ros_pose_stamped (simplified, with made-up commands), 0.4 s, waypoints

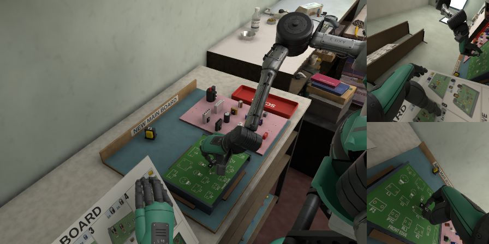R 426 45 76, 5 -26 -96, 100 1 5, 2, tips 16 35 124, 16 59 125, 7 45 62, -10 43 56, -22 41 51. L 397 362 219, 74 -33 -59, -27 65 -71, 96, tips 15 12 123, 21 -106 124, 4 -106 125, -13 -107 122, -28 -104 102. Base. Camera 106 604 765, 48 -61 -63, -80 -60 -3
right_pose: {position: {x: 0.4264, y: 0.0447, z: 0.0759}, orientation: {x: 0.701, y: 0.701, z: -0.075, w: 0.111}}
right_gripper: {position: 0.0015}
right_thumb: {thumb_x: 0.0162, thumb_y: 0.0353, thumb_z: 0.1241}
right_index: {index_x: 0.0163, index_y: 0.0587, index_z: 0.1254}
right_middle: {middle_x: 0.0065, middle_y: 0.0449, middle_z: 0.0624}
right_ring: {ring_x: -0.0099, ring_y: 0.0428, ring_z: 0.0556}
right_little: {little_x: -0.0217, little_y: 0.0415, little_z: 0.0509}
left_pose: {position: {x: 0.3966, y: 0.3624, z: 0.2191}, orientation: {x: -0.279, y: 0.846, z: -0.308, w: 0.335}}
left_gripper: {position: 0.0960}
left_thumb: {thumb_x: 0.0151, thumb_y: 0.0121, thumb_z: 0.1231}
left_index: {index_x: 0.0211, index_y: -0.1057, index_z: 0.1242}
left_middle: {middle_x: 0.0040, middle_y: -0.1062, middle_z: 0.1253}
left_ring: {ring_x: -0.0125, ring_y: -0.1069, ring_z: 0.1215}
left_little: {little_x: -0.0281, little_y: -0.1044, little_z: 0.1022}
base: {forward: 0.0000, left: 0.0000, turn_left: 0.000}

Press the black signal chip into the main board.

right_pose: {position: {x: 0.4206, y: 0.0442, z: 0.0696}, orientation: {x: 0.694, y: 0.707, z: -0.074, w: 0.112}}
right_gripper: {position: 0.0000}
right_thumb: {thumb_x: 0.0175, thumb_y: 0.0505, thumb_z: 0.1190}
right_index: {index_x: 0.0181, index_y: 0.0430, index_z: 0.1195}
right_middle: {middle_x: 0.0065, middle_y: 0.0449, middle_z: 0.0623}
right_ring: {ring_x: -0.0100, ring_y: 0.0427, ring_z: 0.0556}
right_little: {little_x: -0.0213, little_y: 0.0415, little_z: 0.0509}
left_pose: {position: {x: 0.3964, y: 0.3625, z: 0.2201}, orientation: {x: -0.279, y: 0.846, z: -0.308, w: 0.335}}
base: {forward: -0.0001, left: 0.0000, turn_left: 0.000}
